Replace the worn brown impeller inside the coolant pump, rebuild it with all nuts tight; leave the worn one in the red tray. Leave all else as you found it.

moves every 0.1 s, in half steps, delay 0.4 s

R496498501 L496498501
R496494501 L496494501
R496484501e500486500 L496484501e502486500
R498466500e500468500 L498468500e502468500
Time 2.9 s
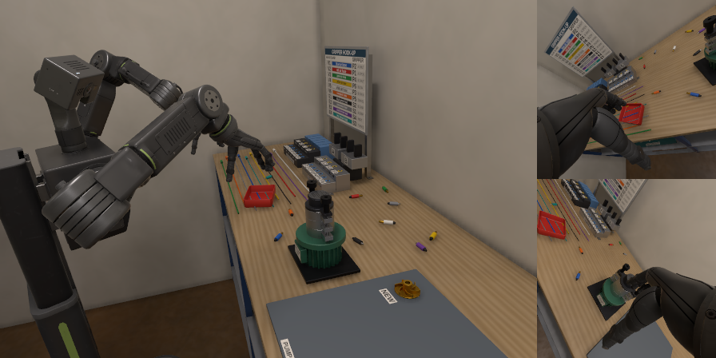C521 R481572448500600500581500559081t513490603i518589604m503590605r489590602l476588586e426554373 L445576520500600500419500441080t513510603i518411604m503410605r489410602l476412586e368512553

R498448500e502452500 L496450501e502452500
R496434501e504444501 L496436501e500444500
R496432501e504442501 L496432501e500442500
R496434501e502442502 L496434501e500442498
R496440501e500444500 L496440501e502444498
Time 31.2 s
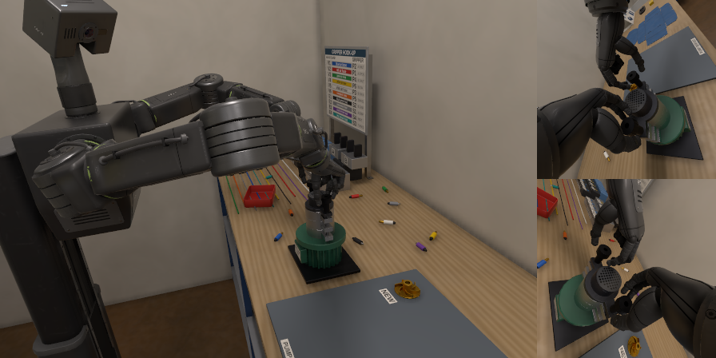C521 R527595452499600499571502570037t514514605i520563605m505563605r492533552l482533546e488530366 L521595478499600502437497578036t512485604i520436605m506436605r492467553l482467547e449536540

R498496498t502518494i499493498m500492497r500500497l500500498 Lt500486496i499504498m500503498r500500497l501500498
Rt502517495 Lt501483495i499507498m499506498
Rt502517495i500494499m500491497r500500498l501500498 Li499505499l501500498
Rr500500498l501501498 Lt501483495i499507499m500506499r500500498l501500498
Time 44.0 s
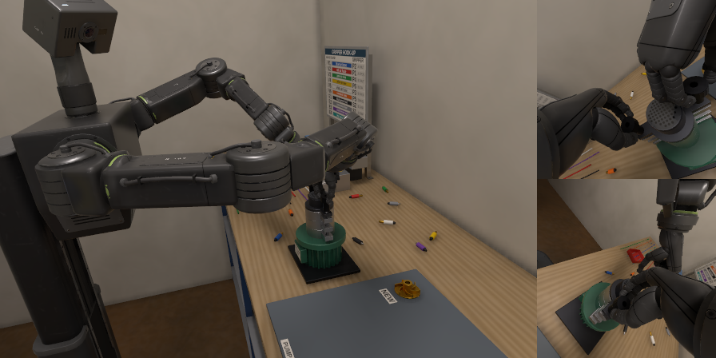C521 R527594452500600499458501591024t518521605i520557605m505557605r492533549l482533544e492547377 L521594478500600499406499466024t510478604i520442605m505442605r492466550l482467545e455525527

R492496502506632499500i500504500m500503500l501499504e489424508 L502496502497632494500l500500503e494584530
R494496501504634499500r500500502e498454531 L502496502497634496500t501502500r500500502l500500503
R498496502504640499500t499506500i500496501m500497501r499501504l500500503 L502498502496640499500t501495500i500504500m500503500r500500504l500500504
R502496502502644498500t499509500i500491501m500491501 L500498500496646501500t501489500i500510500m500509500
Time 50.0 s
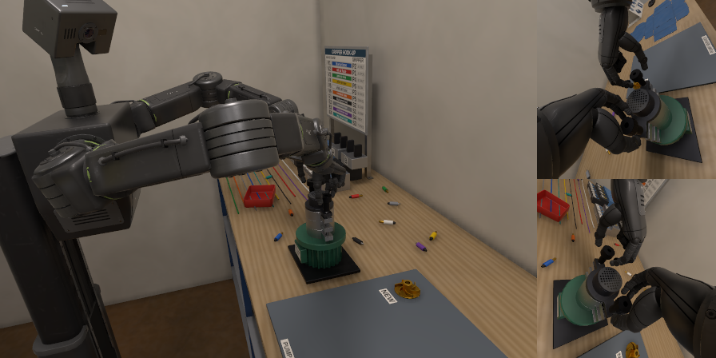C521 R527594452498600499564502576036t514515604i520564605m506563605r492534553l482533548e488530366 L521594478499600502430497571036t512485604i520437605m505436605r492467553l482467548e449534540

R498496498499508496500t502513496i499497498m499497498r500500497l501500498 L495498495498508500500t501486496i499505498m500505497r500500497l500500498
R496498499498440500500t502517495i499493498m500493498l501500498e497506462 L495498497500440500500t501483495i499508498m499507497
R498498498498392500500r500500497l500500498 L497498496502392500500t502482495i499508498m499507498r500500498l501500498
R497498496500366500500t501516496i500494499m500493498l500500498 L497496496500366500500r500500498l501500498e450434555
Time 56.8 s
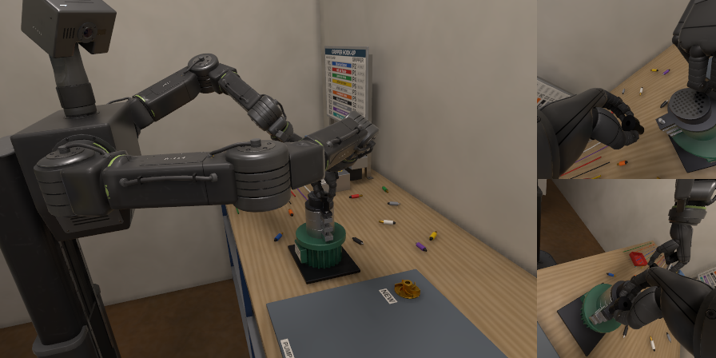C521 R527594451500600500450500587021t513522604i520555605m505556605r491536547l482535543e492547378 L516590489501600500408500460020t513476604i520443606m506444604r491464547l482465543e449522534

R493496497502638500500t499496499i500506500m500506500r500499501l500499501 L481636528500506500500e502596518
R491496498504636501500t499495499r500499504l500500502 L484630522500506498500e502594512
R492496502506632501500t500496500i500504500r500499503l500499503e485416499 L489622516500506498500e507586505
R494498501504632499500r500499506l501497503e494446520 L492606512e509570494
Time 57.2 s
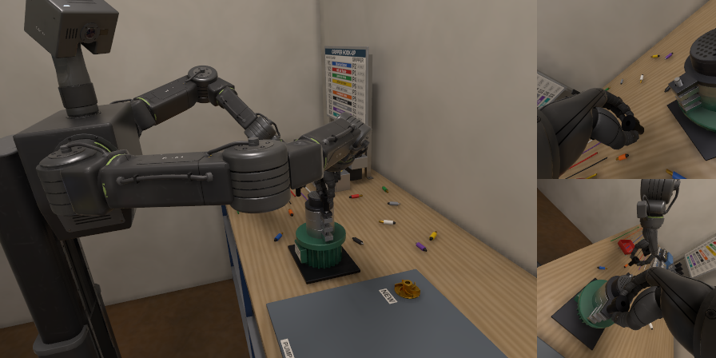C521 R528594452501600498489502599027t513519605i519558605m505559605r491536547l482535543e491543369 L512611502500600499407500463020t513476604i520443606m506444604r491464547l482465543e443533545

R496496503504636499500t500501501i500500501m500500501r500499505l501498505 L495588505e512558487
R500496502502642498500t500507500i500494500m500494500 L498564500500502498500e512540487
R502496500501646496500t500512500i500489500m500488500r500500502 L498542498e508528490
R500494500499614494500t500505499i500498499m500498499 L500522498
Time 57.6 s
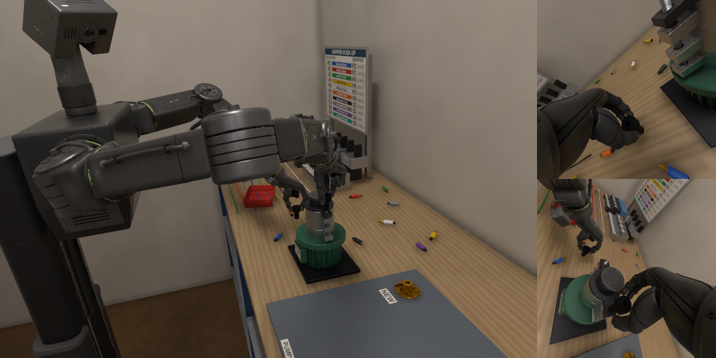C521 R527594452499600498553502585036t513514604i519563605m505564605r492535550l481534545e488532365 L510629505500600499406500466020t513476604i520443606m506444604r491464547l482465543e444545547

R498494500499564496500t501509498i500497499m500497499r500500498l500500499 Lt501486496i499508498
R498496500500494498500t502515496i499495498m499495497l500500498 Lt500494498i499504499m500503499
R499498496500430500500t502515496i499493499m499492498l501500498 L498498498t500501500i500499500m500499500
R499500496500386500500t502515496i499494499m500491497r500500498l501501498
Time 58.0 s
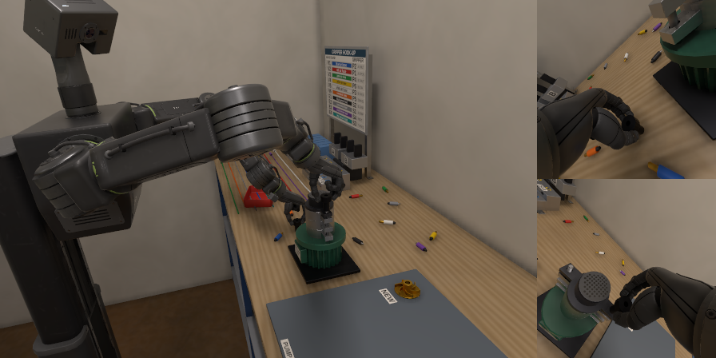C521 R527594452499600501599501516024t512521604i520556605m505557605r492534555l482533550e489526377 L510640505501600499405500467020t513476604i520443606m506444604r491464547l482465543e445553545

R499500494500364500500t500515496i500494499r500500498l501501498e492524426 Lt500501500i500498500m500498500
R499498496502360498500i500493498r500500498l500500498 Lt500502500i500498500m500498500
R500498498504364497500r500500498l500500498 Lt500504500i500496500m500496500
R502498500504366497500t498515495r500500498l500500498 Lt500507500i500494500m500493500r500502502l500501501
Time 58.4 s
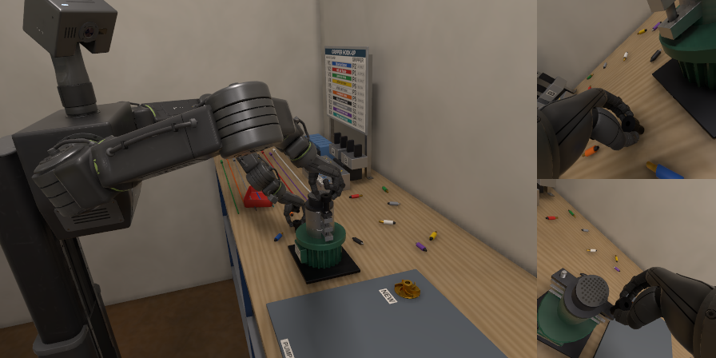C521 R527594452499600500593501536020t514524604i519555605m505557605r492534553l483533548e489527372 L510640505501600499405501467023t512478604i520442606m506443605r491464547l482465543e445553545

R502498500504364499500 Lm500495501r500501503l500502505
R502498500504358501500r500500498l500501498 Li500498500r500502506l500501503
R500500502505354503500
R496498503507372503500e519548594 Lr500500503l501500501e504500497
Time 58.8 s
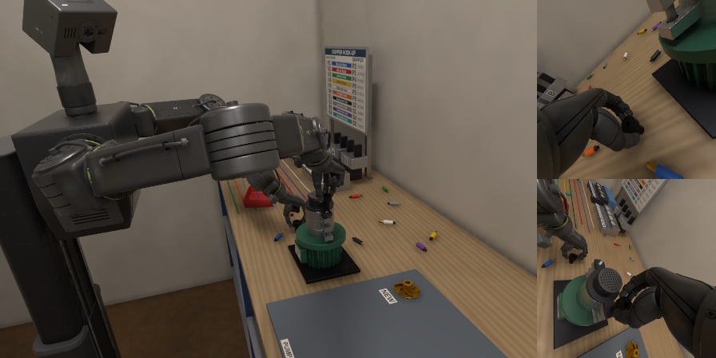C521 R527594452499600498550502587020t514524604i520554605m505557604r492534551l482533545e488531365 L510640505501600499405501467029t512481604i520439606m506439605r491464547l482465543e445553545

R494494503507414503500r500501499l500501499 Lr500500502
R494492501 Lr500500502l500500501
Ll500500501
Ll500500501
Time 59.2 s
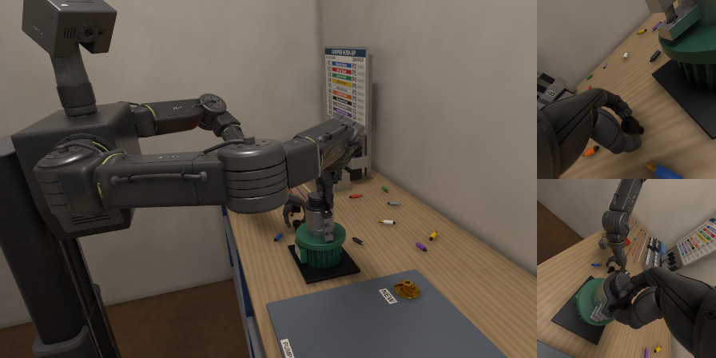C521 R528594451501600498475502597020t513524604i520554604m505557605r492534549l482534543e491544370 L510640505501600499405501467038t512486604i520435606m506435606r491466553l482466546e445553545

Ri499495499m499491497r500501499 Ll500500501
R496496503 Ll500500501
Ll500500501
hold
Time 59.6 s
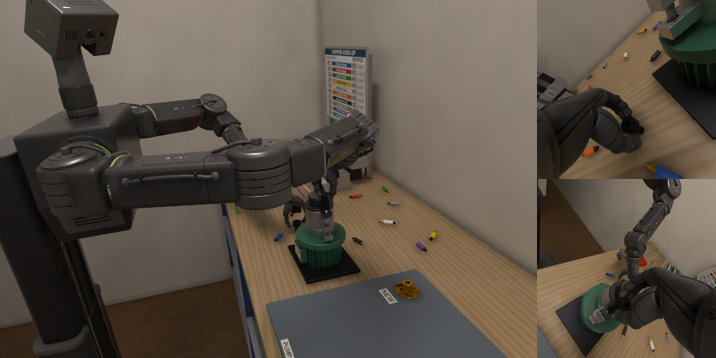C521 R527593452500600500450500586020t513524604i520554604m506557605r492534548l482535543e492547378 L510640505501600499405500467038t512486604i520435606m506435606r491466555l482467548e445553545

hold
L498498498l501500501
hold
hold
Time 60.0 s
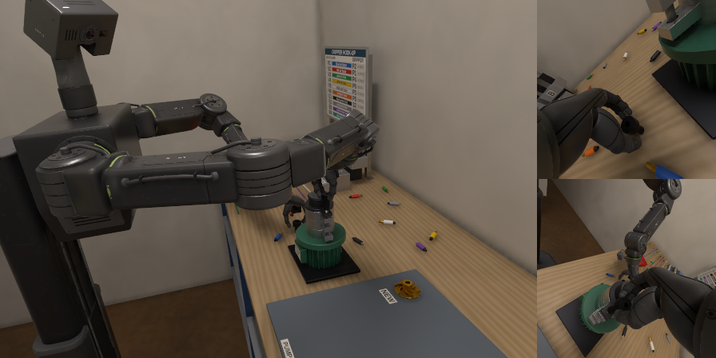C521 R527593452500600500449500586020t513523604i520554605m505557605r492535547l482535542e492547378 L510640505501600499405500467038t512486604i520435606m506435606r491466555l482467549e445553545

R498486502500500500500
R496476499500502500500e500484502
R487470486500508500500e498474480
R473472467500516500500e491474445
R453482440500528500500
R437492417502538498500t501515496i499494498r499501500 L497498496
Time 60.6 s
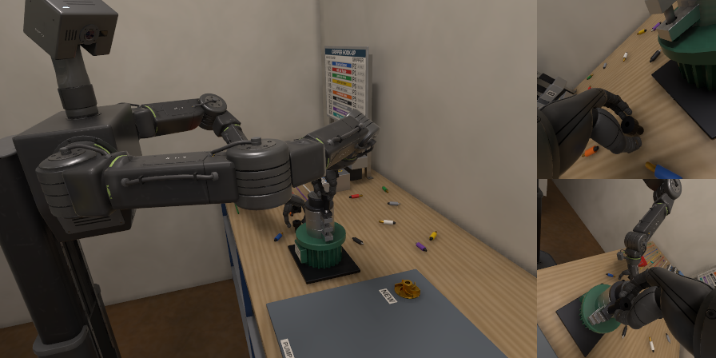C521 R527593452500600500449500586020t513524604i520554605m505557605r492535547l482535542e492547378 L510640505501600499405500467038t512486604i520435606m506435606r491466555l482467550e445553545

R425512401502544498500
R420532395502548500500
R423554401502550500500
R429574410502550500500e429512388
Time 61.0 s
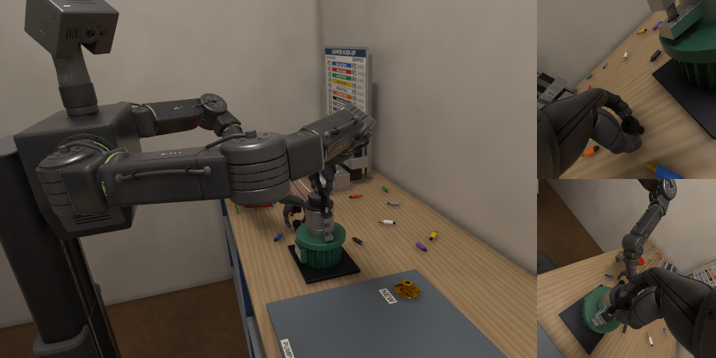C521 R524589448500600500456500590020t512524604i520554605m505557605r492535547l482535542e491543370 L510641506501600498405500467038t512486604i520435606m506435606r491466555l482467550e445553545

R438594425500550500500e435518409
R447606437500550500500
R455618448500550500500
R463622458502548498500
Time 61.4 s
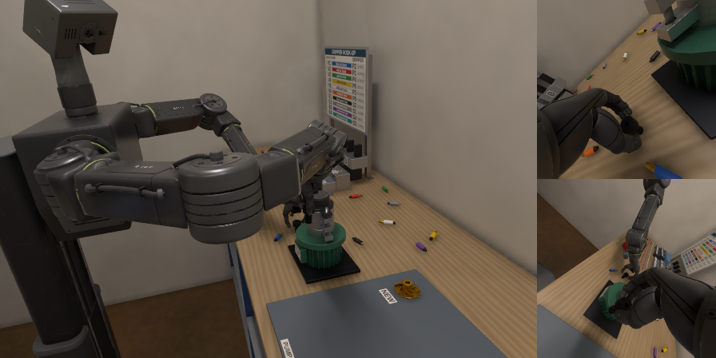C521 R512593432502600500481500598019t512524604i520554605m505557605r491536547l482535542e481542346 L510640505501600499405501467038t512486604i520435606m506435606r491466555l482467550e445553545

R469624469502546498500
R475618478502544498500
R483600487502534498500
R491578494502524498500
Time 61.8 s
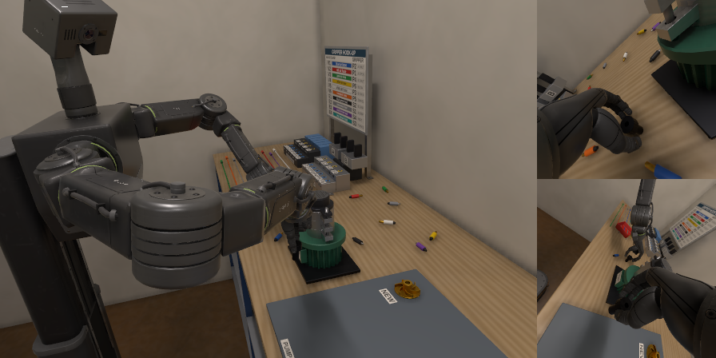C521 R504610421503600499510500599019t512524604i520554605m505557605r491536547l482535542e471546333 L510640505501600499405500467038t512486604i520435606m506435606r491466555l482467550e446553545

R496554499
R498534500
R498516500
R498506500t501512497i499495499m501493498
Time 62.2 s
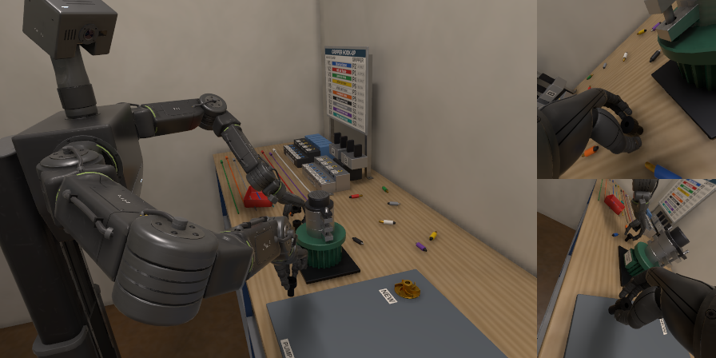C521 R500631416504600500536499593019t512524604i520554605m505557605r491536547l482535542e468556331 L510640505501600499405500467038t512486604i520435606m506435606r491466555l482467550e446553545

Rt500504499i500498499m500498499
R498498500t500499500i500501500m500501500
Rt500499500m499501500
Rt500499500i500502500m500502500
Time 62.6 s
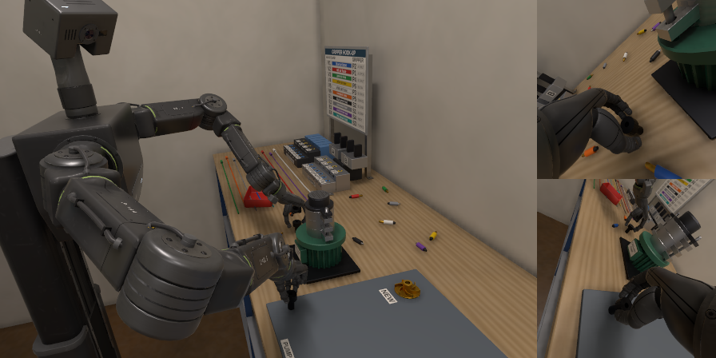C521 R500637416504600500539499592019t512524604i520554605m505557605r491536547l482535542e468559331 L510640505501600499405500467038t512486604i520435606m506435606r491466555l482467550e446553545

Rt500498500i500503500m500502500
Rt500494500i500506500m500505500r500499501l500499501
Rt500493500i500507501m500505500r500500503
Rr500499503l500499503
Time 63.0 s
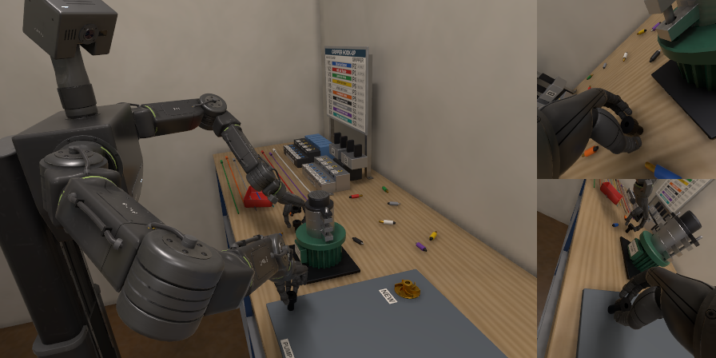C521 R500637416504600500539499592023t512522604i520555605m505559606r491536547l482535542e468559332 L510640505501600499405500467038t512486604i520435606m506435606r491466555l482467550e446553545

Rt501497500i500503500r500498504
Ri500502500r500498504l501499505
R498498498
Rl500500502
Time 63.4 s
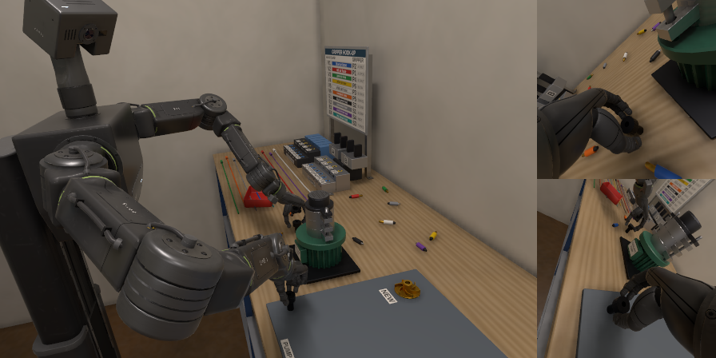C521 R500637416504600500539499592035t512516604i520562605m505564606r491536549l482534543e468559332 L510640505501600499405500467038t512486604i520435606m506435606r491466555l482467550e446553545

Rr500500502l500500502
R498500500
hold
hold
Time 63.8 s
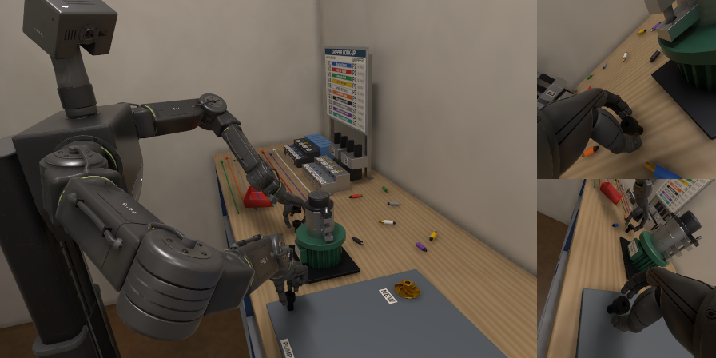C521 R500637416504600500539499592038t513514604i520564605m505565606r491533553l482533548e468559332 L510640505501600499405500467038t512486604i520435606m506435606r491466555l482467550e446553545

R498490500t500495500i500505500m501505500 L498490500
R498476500t500489500i500511500m501511500 L498476500
R498452500500506500500t500485500i500515500m500515500 L496454501
R498430502500512500500 L493432504500502500500
R502404510500524502500e494466489 L478410512500504500500
R506384519500534502500e502462498 L462396526500506502500e438456547
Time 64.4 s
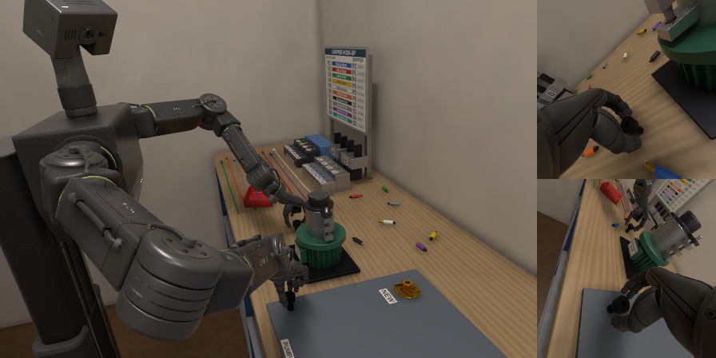C521 R500636416504600500539499592044t513512604i520567606m505568606r491533555l482533550e468559331 L510640505501600499405500467038t512486604i520435606m506435606r491466555l482467550e445552545

R512374532500542502500e516458511 L446392537500506502500e417458557
R517372544500546502500 L434394548500506502500e403458558
R524378559500546502500 L427396551500508500500
R530388570500546502500 L423398552500508502500
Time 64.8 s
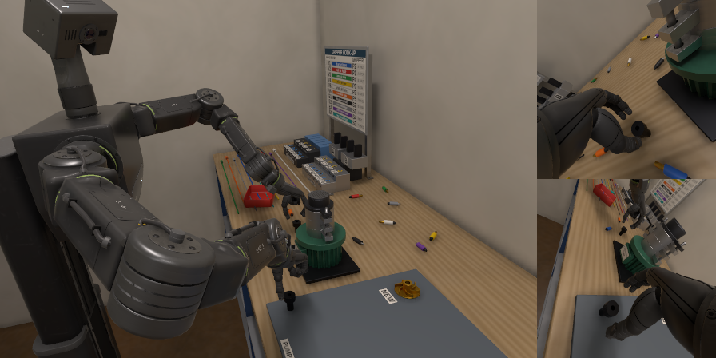C521 R500627416504600499545499589069t513499604i520580606m505580606r491533555l482533550e466556329 L509631506501600499405501468038t512486604i520435606m506435606r491466555l482467550e443547548

R539406586502546502500 L423400552500508502500
R546424599502546500500 L423404552500506502500
R550446610502546500500 L430414546500506502500
R554464618500546500500e569466643 L439426541500506502500
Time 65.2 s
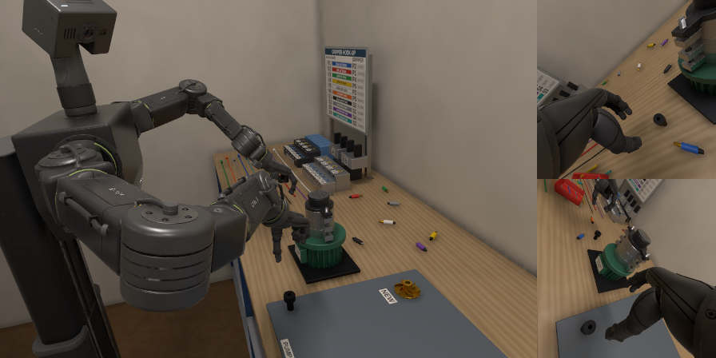C521 R504604423502600499568499574070t513498604i520581606m505581606r491533555l482533550e473548335 L498611514501600499404501472038t512486604i520435606m506435606r491466555l482467550e423539559

R555480624502546502500e556444658 L455446529
R555492622502546500500e540434661 L469462520
R552506610502542500500e524444652
R544518591502536498500e512464634
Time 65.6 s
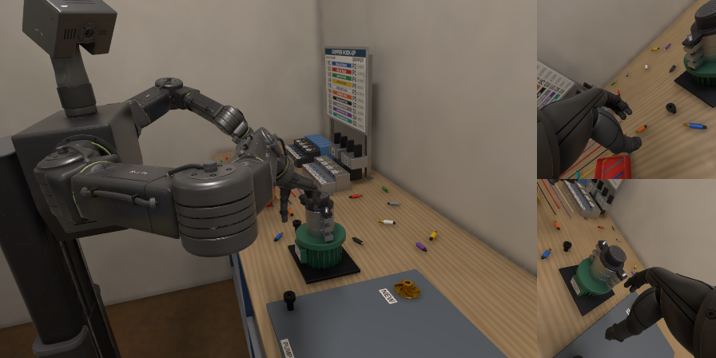C521 R512593439501600499584500554070t513498604i520581606m505581606r491533555l482533550e485543354 L487596522501600499403501476038t512486604i520435606m506435606r491466555l482467550e404538565

R530536561502524498500e504482595 L496496499
R516548531t500503500i500498500m500498500e502498563
R506548509t500509500i500492500m500492500
R502538500t500512500i500489500m500489500
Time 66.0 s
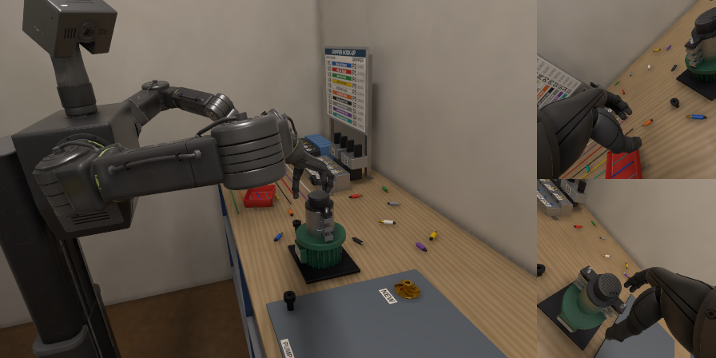C521 R521592459499600500595501531070t513498604i520581606m505581606r491533555l482533550e491534379 L482590526500600499403500477038t512486604i520435606m506435606r491466555l482467550e398539566

Rt500512500i500489500m500488500
R500510498500500500500t500502500i500501500m500499500
Rt500506500i499501500m500499499l500500499
Rt501512500i499497500m500496499r500500498l500500498
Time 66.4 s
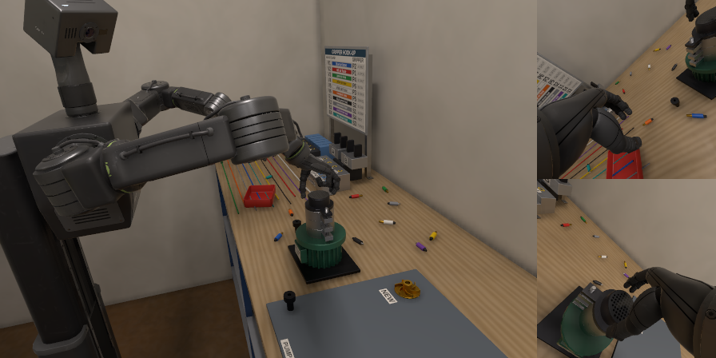C521 R524598465499600500597501523064t513501604i520577606m505578606r491533555l482533550e491533386 L482590526500600499403500477038t512486604i520435606m506435606r491466555l482467550e398539566

Rt501515499i499494500m500494499l501500498
Rm500494499r500500497l501501498
Rt501515498i500493499m500491499l501501498
Rr500500498
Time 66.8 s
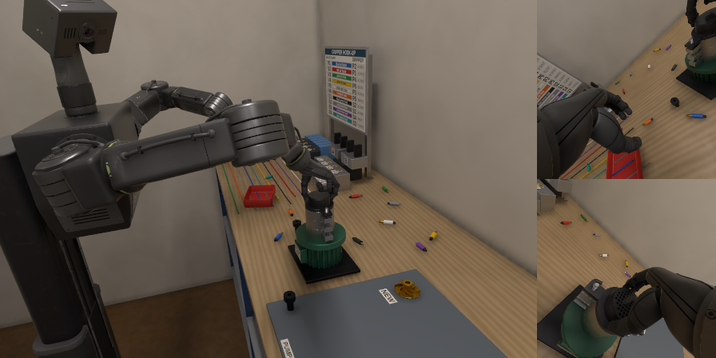C521 R524601465500600500597500523053t513507604i520572606m505572605r491533555l482533550e492534387 L482590526500600499403500477038t512486604i520435606m506435606r491466555l482467550e398539566

R499494496t501515498r500500498l500500498
R497488496t501516498r500500498
R497476496
R498466498i499494500r500501498l500500498
R498462498
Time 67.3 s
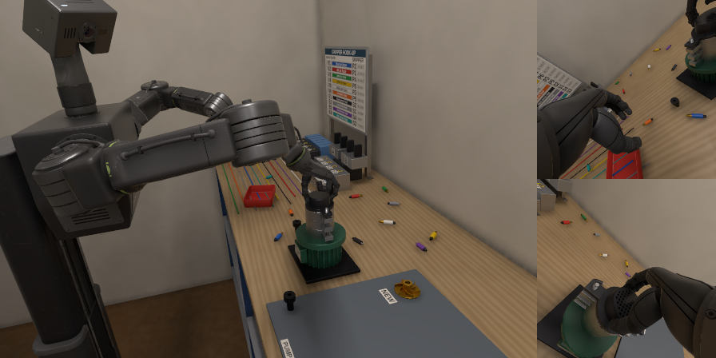C521 R524601465499600500597501523050t513509605i520570605m505571605r491534551l482534546e492534387 L482590526500600499403500477038t512486604i520435606m506435606r491466555l482467550e398539566

R497464496
R497474496
Rr500501499l500501499
hold
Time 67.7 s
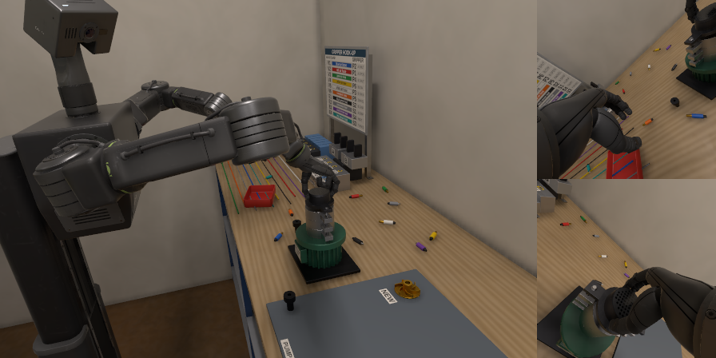C521 R524597465500600500597500523049t513509605i520570605m505571605r492534549l482534544e491533386 L482590526500600499403500477038t512486604i520435606m506435606r491466555l482467550e398539566

hold
hold
hold
hold
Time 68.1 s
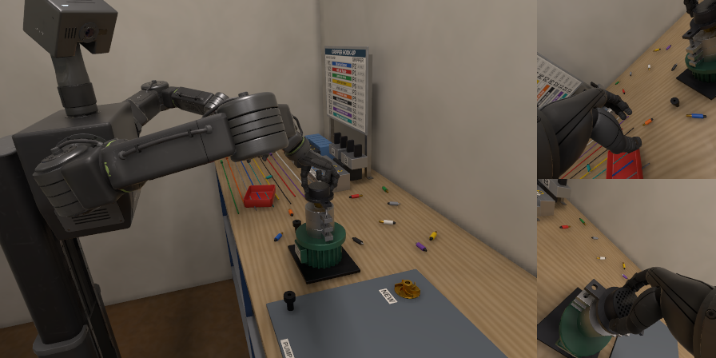C521 R524594465500600500597500523049t513509604i520570605m505571605r492535548l482534543e491531386 L482590526500600499403500477038t512486604i520435606m506435606r491466555l482467550e398539566

R499496494 L497496494
hold
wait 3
R498492490
R500486482
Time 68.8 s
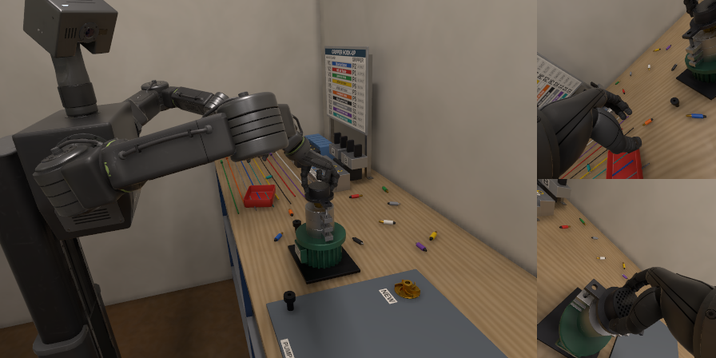C521 R524594465500600500597500523049t513509604i520570605m505571605r492535548l482535543e491531385 L482590526500600499403500477038t512486604i520435606m506435606r491466555l482467550e398539566

R504484458
R509484433e494492440
R514488404e489492414
R518492382e482494398
R521496369e474498387 L497498496502500500500
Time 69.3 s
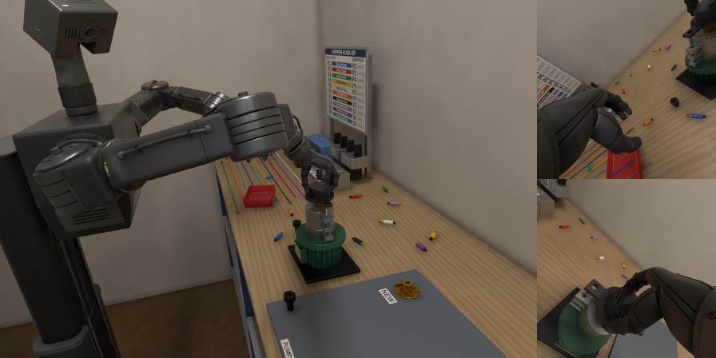C521 R524593464500600500597500523049t513509604i520570605m505571605r492535548l482535543e491531384 L482590526500600499403500477038t512486604i520435606m506435606r491466555l482467550e398539566

R520500364e467506384
R520502364e461512385
R520510364e456518390
R521524367e454524401
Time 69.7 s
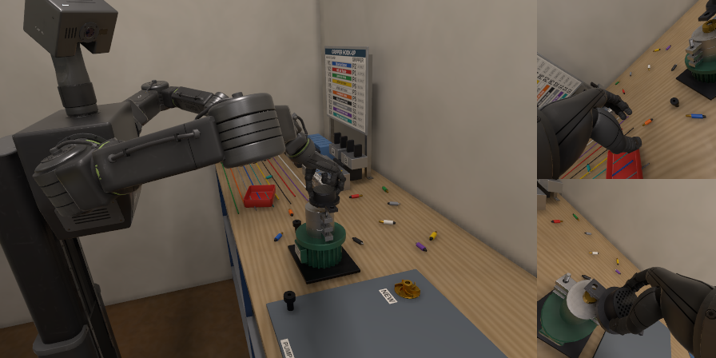C521 R527591448500600500597500523049t513509604i520570605m505571605r492535548l482535543e488530367 L482590525500600499403500477038t512486604i520435606m506435606r491466555l482467550e398539566

R520540372e454534411
R518558382e456538423
R515576391e461542436
R512592408e471542455
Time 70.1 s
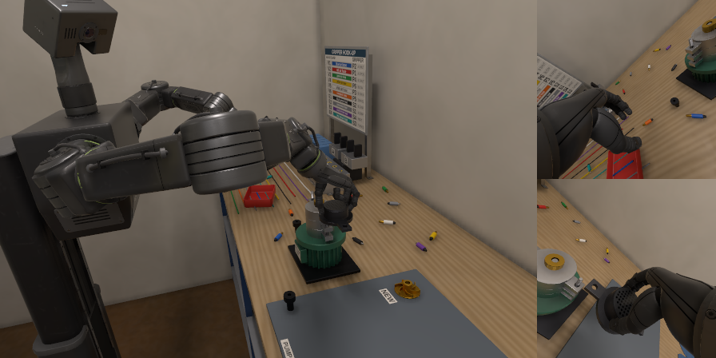C521 R530592429500600500597500523049t513509604i520570605m505571605r492535548l482535543e483531353 L482590525500600500403500477038t512486604i520435606m506435606r491466555l482467550e398539566

R511606420e482548471
R508614437e493552487
R506620448e502550498
R503622463e508552509 L498500500e504502499
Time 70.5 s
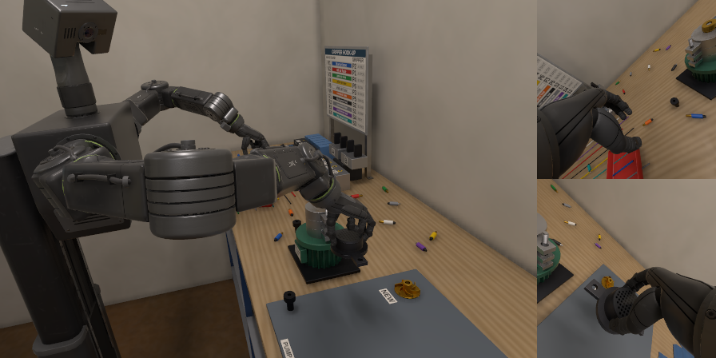C521 R533603407500600500597500523049t513509604i520570605m505571605r492535548l482535543e474539337 L482590525500600500403500477038t512486604i520435606m506435606r491466555l482467550e398539566

R501616473e513552516 Le504496499
R499598486500500498500e514548520
R497576494t499515498r500501499e512540518
R496550499e509528515
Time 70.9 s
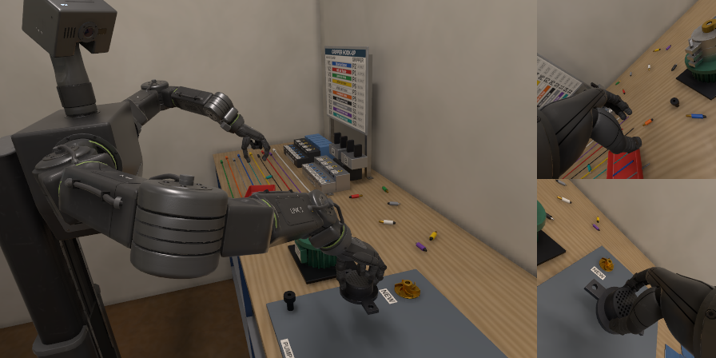C521 R535620397499600500597501523049t513509604i520570605m505571606r492535548l482535543e473545335 L482590525500600500403500477038t512486604i520435606m506435606r491466555l482467550e398539566

R496530501e509518513
R496514501
hold
R498500500
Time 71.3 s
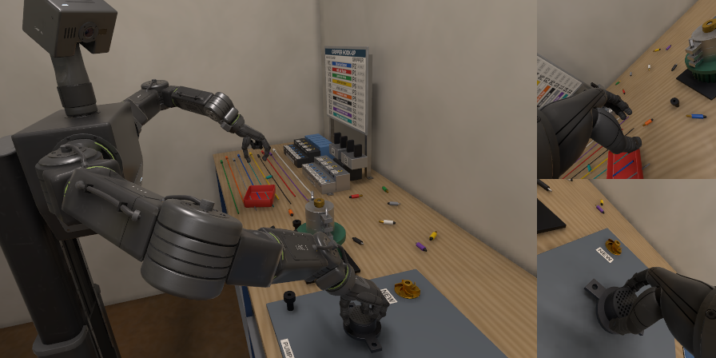C521 R536637394499600500597501523049t513509604i520570605m505571606r492535547l482535543e474553337 L482590525500600500403500477038t512486604i520435606m506435606r491466555l482467550e398538566

hold
hold
R498498500t501508500i499497500m500496500
R498494500t500501500i500500501m500499500
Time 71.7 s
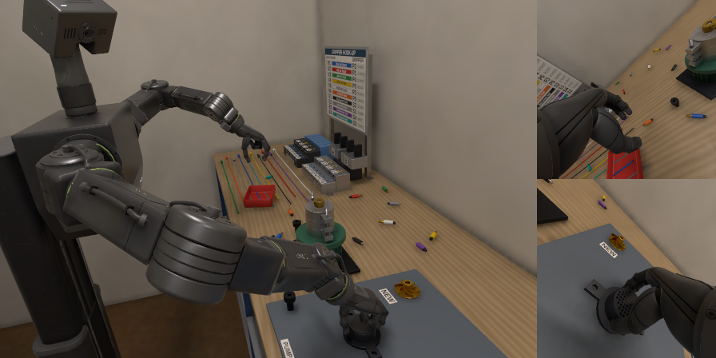C521 R535641394500600500597500523049t512509604i520570605m505572605r492536547l482535543e475555338 L482590525500600500403500477038t512486604i520435606m506435606r491466555l482467550e398538566

R498486500t500499500i500501500m500501500
R498474500t500499500i500502500m500502500
R498452500500504500500t500498500m500502500
R497430505500508500500t500498500i500503500m500503500
R495404517500514500500t500491500i500508500m500508500r500499503l500499503
R494386530500518500500t501503500i500499500m501497500r500498509l501498507e500452500 Le504498499
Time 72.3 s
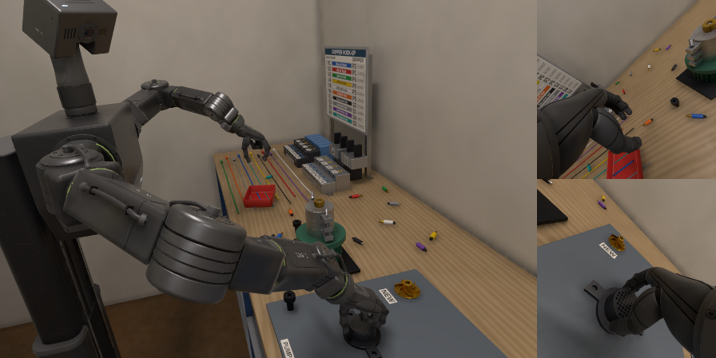C521 R535640394500600500597500523053t512507604i520572606m505573606r492536547l482535543e475554338 L482590525500600500403500477038t512486604i520435606m506435606r491466555l482467550e398538566

R490378545500522500500t501506500i500490500m501489500r500498508l501498507e511448514
R487378560500524500500t501511500i500491500e520446527
R484386574500524500500t500504500i500492500m500495500
R481396589498524502500t500504500m500497500
